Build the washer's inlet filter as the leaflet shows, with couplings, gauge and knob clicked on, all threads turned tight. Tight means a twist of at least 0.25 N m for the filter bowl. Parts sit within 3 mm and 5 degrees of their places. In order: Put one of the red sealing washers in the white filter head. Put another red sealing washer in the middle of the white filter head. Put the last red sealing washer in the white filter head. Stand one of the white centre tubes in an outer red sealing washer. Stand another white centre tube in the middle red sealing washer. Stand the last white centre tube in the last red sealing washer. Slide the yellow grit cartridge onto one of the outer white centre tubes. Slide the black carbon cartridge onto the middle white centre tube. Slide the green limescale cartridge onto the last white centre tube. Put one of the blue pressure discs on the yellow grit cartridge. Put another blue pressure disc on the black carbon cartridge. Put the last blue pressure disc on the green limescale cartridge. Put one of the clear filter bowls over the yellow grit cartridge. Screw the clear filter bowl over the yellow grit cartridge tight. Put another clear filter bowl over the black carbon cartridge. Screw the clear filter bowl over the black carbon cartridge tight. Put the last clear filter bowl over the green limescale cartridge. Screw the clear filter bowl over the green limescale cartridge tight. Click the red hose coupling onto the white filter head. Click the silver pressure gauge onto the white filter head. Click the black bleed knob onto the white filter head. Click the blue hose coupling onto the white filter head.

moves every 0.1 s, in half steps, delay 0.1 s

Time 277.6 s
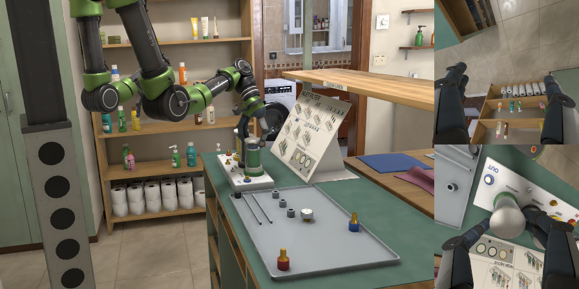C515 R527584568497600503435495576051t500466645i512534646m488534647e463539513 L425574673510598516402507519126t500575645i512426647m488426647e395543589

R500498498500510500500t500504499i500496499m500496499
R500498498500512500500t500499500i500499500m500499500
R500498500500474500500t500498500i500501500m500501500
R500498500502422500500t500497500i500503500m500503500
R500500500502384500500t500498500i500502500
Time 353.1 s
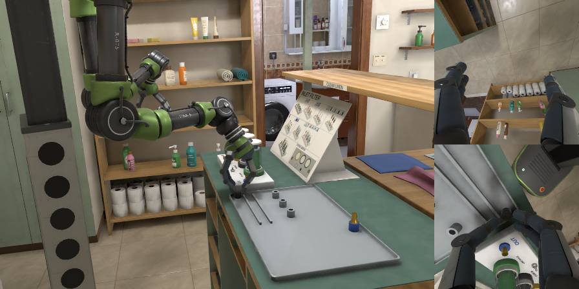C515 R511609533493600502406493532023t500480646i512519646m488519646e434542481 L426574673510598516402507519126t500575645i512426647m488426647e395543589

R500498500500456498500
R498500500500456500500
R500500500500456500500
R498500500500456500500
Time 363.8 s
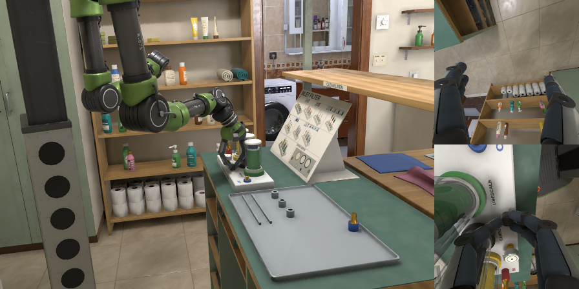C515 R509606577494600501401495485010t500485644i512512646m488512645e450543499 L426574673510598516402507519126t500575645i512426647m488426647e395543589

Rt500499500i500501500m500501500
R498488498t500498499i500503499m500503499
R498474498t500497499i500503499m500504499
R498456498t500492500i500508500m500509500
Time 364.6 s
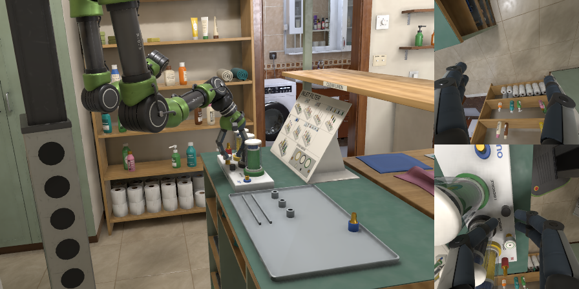C515 R509594577494600501401495485028t500476645i512522646m488522646e450543499 L425574673510598516402507519126t500575645i512426647m488426647e395543589

R533398449498518500500
R551424422498528500500
R565456404498534500500
R572480392498538500500
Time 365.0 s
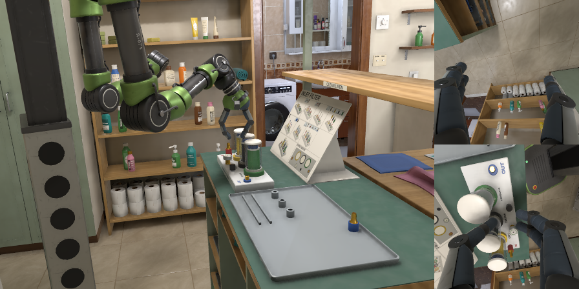C515 R512578572495600502400495492031t500475645i512524646m488523646e451543499 L425574673510598516402507519126t500575645i512426647m488426647e395543589

R575498388498538500500
R575510386498540500500
R573520388498540500500
R573526388498540498500
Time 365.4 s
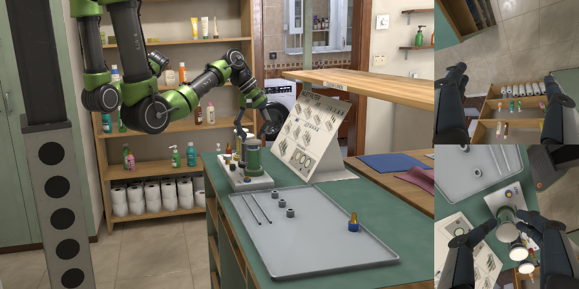C515 R525575554494600502401494514031t500475645i512524646m488523646e451543497 L426574673510598516402507519126t500575645i512426647m488426647e395543589

R572530390498538498500
R572534390498538498500
R574536390498538498500
R572538390498540500500
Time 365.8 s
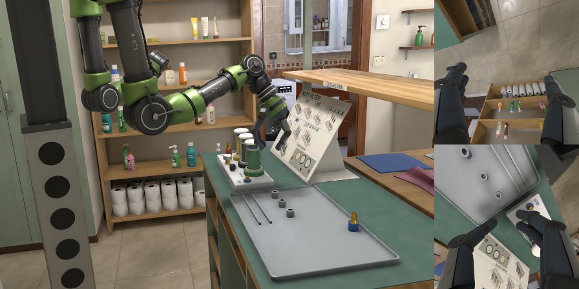C515 R539580533495600503408494538031t500475645i512524646m488523646e453543495 L425574673510598516402507519126t500575645i512426647m488426647e395543589

R572538392498540500500
R572538392498538500500
R572540392498538498500
R572540392498538498500
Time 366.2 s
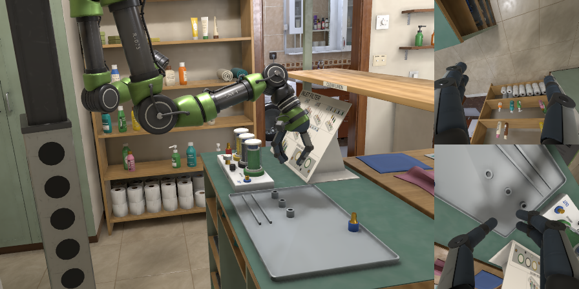C515 R551586515495600504419494559031t500475645i512524646m488523646e459542495 L426574672510598516402507519126t500575645i512426647m488426647e395543589

R572540392498538498500
R572538392498538500500
R572538392498538500500
R572538394498538500500
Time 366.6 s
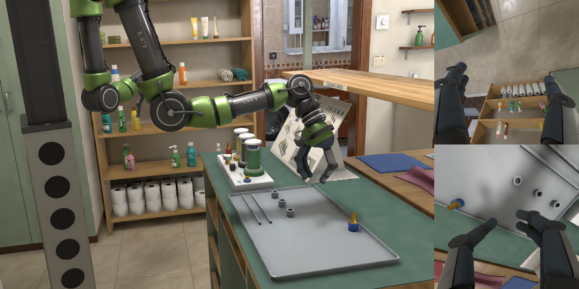C515 R564593497496600505434494575031t500475645i512524646m488523646e469540494 L426574672510598516402507519126t500575645i512426647m488426647e395543589

R568536400498536498500
R561532407500534498500
R549526424500528498500
R538518441500520500500
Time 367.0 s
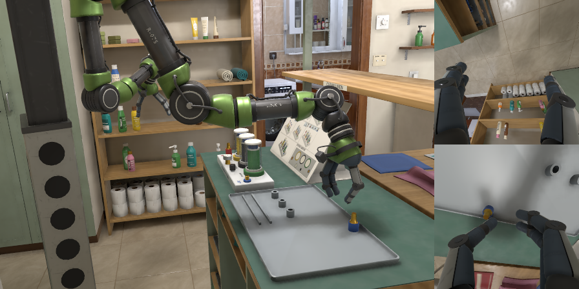C515 R575599482497600505450494586031t500475645i512524646m488523646e483536491 L426574672510598516402507519126t500575645i512426647m488426647e395543589

R521510466498512500500
hold
R500500496
hold
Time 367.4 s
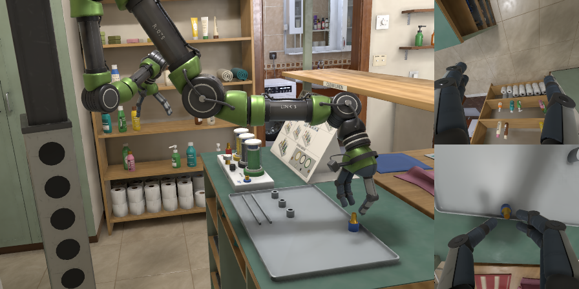C515 R581603472497600505460494592031t500475645i512524646m488523646e490532489 L426574672510598516402507519126t500575645i512426647m488426647e395543589

hold
hold
R498504500
R498508500
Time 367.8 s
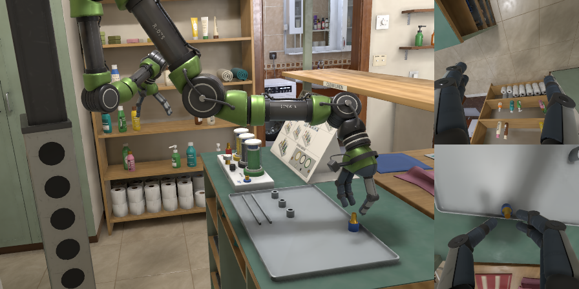C515 R581603472498600505461494592031t500475645i512524646m488523646e490532489 L426574672510598516402507519126t500575645i512426647m488426647e395543589

R498512502
R498512502
R498512502
R496512500
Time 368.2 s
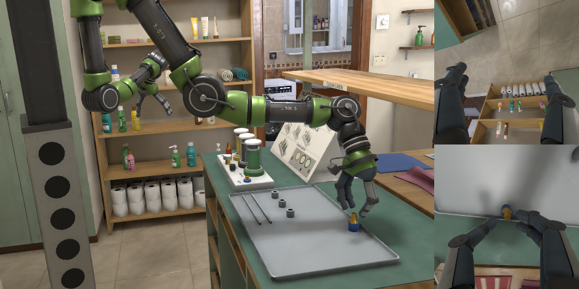C515 R581605472497600505460494592031t500475645i512524646m488523646e491532489 L426574672510598516402507519126t500575645i512426647m488426647e395543589

R496512500
R496512500
R498512500
R498514500
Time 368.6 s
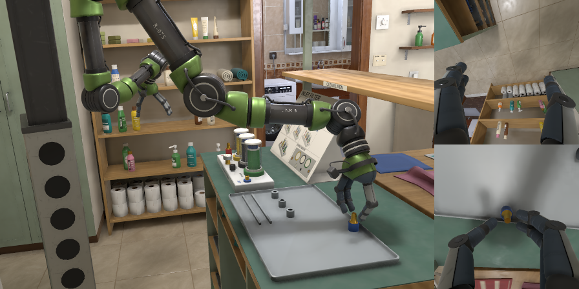C515 R581607472497600505461494592031t500475645i512524646m488523646e491532489 L426574672510598516402507519126t500575645i512426647m488426647e395543589

R498514500
R498512500
R498512500
R498512500
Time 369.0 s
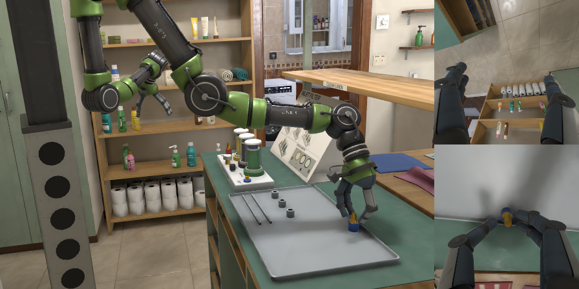C515 R581610472497600505460494592031t500475645i512524646m488523646e492531489 L426574672510598516402507519126t500575645i512426647m488426647e395543589

R498512500
R498512500
R498512500
R498512500
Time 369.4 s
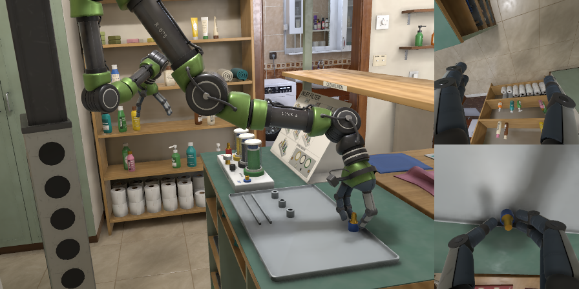C515 R581612472497600505460494592031t500475645i512524646m488523646e492531489 L426574672510598516402507519126t500575645i512426647m488426647e395543589

R498512500
R498512500
R498508500
hold
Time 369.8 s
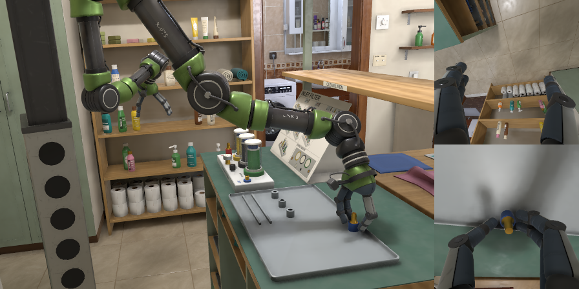C515 R581615472497600505460494592031t500475645i512524646m488523646e493530489 L426574672510598516402507519126t500575645i512426647m488426647e395543589

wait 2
Rt500505500i500495500m500496500
hold
Rt500505500m500496500
Rt500505500i500495500m500496500
